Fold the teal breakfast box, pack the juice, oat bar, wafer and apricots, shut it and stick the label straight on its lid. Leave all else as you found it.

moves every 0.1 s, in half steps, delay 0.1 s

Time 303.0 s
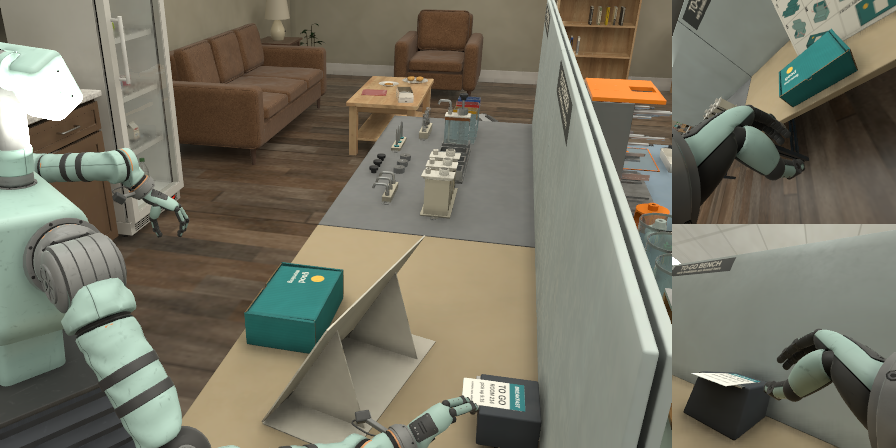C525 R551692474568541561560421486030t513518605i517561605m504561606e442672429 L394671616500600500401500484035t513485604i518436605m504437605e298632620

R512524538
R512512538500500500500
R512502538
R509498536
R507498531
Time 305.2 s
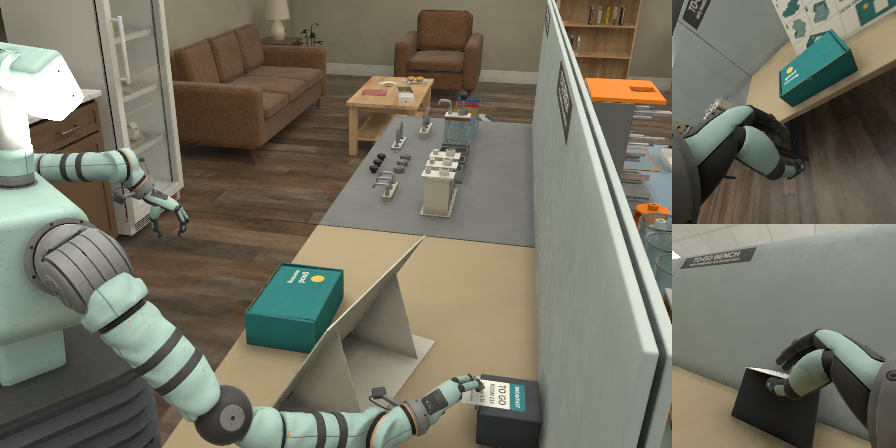C525 R559699498569541560560421486021t513524604i517557605m504557605e452673451 L394671616500600500401500484035t513485604i518436605m504437605e298632620

Rt500502500i500497500m500496500
R498496500t499500501i500497500m500496500
Rt499497502i500499501m500497501
Rt500501501i500497500m500496500
Rt500503500i500496500m500495500
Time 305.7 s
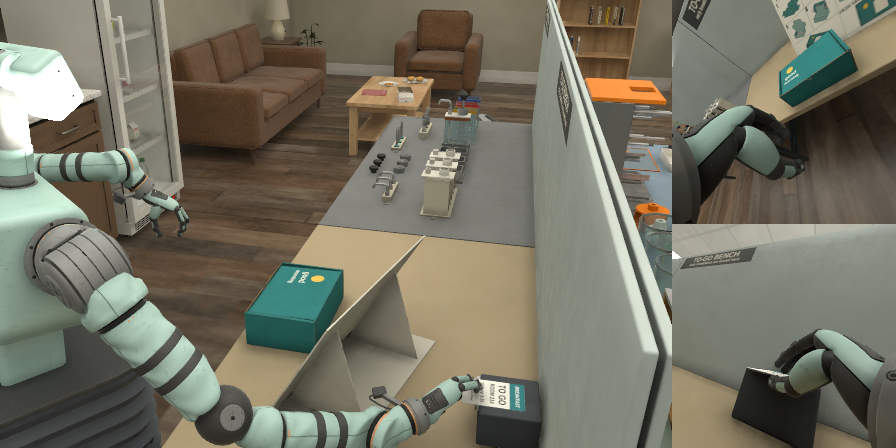C525 R559699498569541560560421486013t513527604i517553605m504553605e453673452 L394671616500600500401500484035t513485604i518436605m504437605e298632620

Rt500504500i500496500m500495500
Rt500504500i500496500m500495500
Rt500499500i500496500m499500500
Ri500496500m500500499
Ri500496500
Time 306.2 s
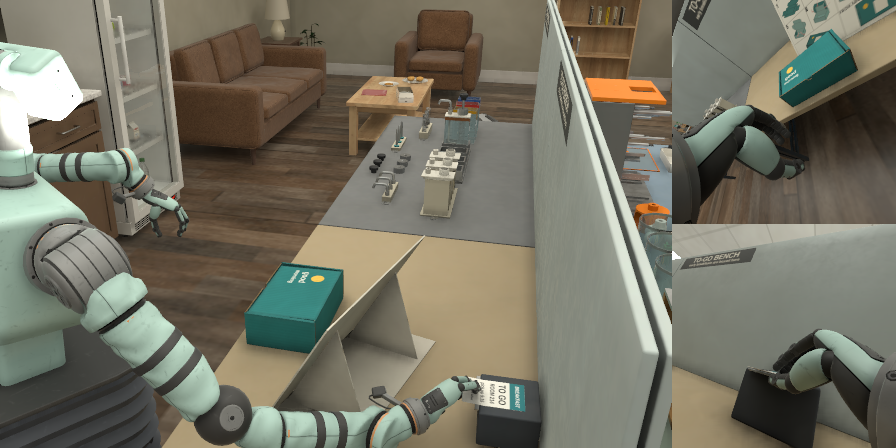C525 R559699498569541560560421486006t513530605i517546605m503549606e452673452 L394671616500600500401500484035t513485604i518436605m504437605e298632620

Rt500502499m500498499
Rt501512496i500495497m500495498
Rt502516495i500493496m500494498
R498498498t501513496i500495497
Rt501513496i499493497m500492497
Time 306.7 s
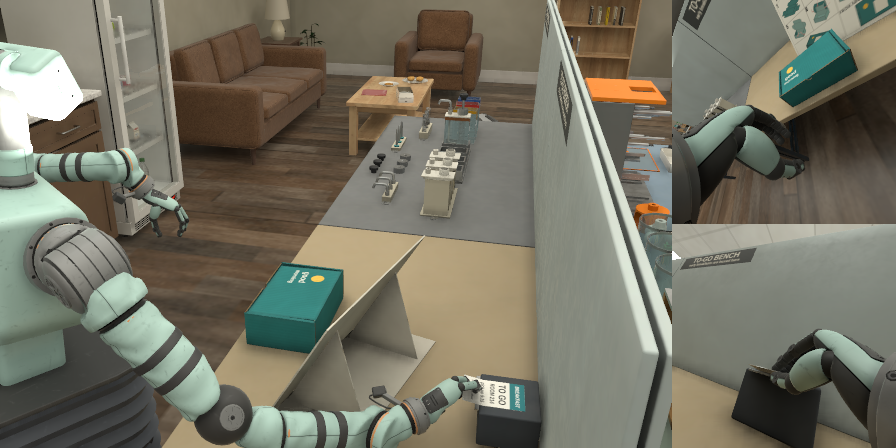C525 R559698498569541560560421486000t513533603i518543604m503550606e453673452 L394671616500600500401500484035t513485604i518436605m504437605e298632620

Rt501514494i499491495m501491496
Rt502516493i499489495m501490496
Rt502518492i499488494m501489495
Rt502520490i498487493m500489494
hold
